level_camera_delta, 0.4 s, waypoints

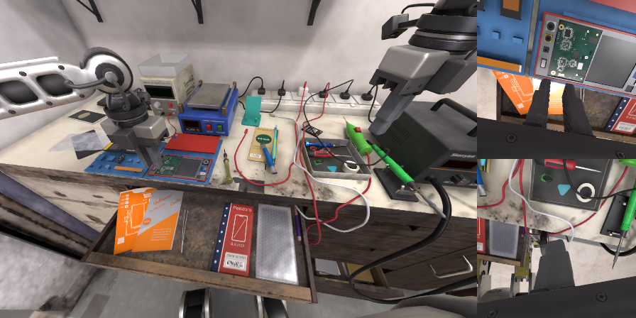R 257 163 247, 0 100 0, 95 0 31, 0. L -215 291 277, 0 100 -5, 99 -1 -14, 16. Base. Head -8 45. Camera 433, 0 71 71, 100 0 0

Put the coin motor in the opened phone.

R500500500500500500501 L346506507494500502500 B500500500
